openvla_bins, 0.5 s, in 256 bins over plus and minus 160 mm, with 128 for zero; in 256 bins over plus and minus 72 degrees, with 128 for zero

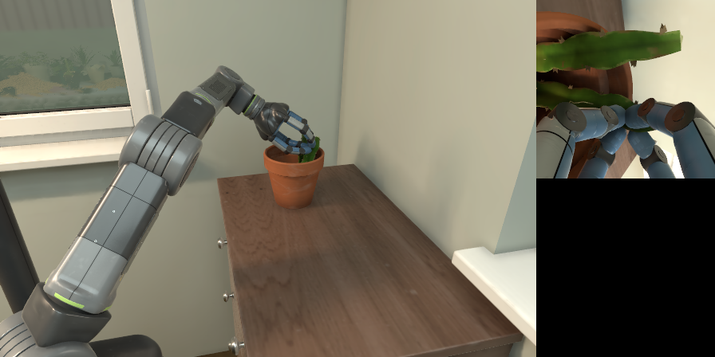R 100 -84 930, 82 54 19, 37 -23 -90, 9, tips 0 -10 145, 10 -1 144, -1 15 144, -11 0 146. Camera 500, -2 -90 -44

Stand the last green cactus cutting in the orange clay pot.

128 130 129 128 128 128 13 129 124 130 130 128 129 128 128 128 122 131 131
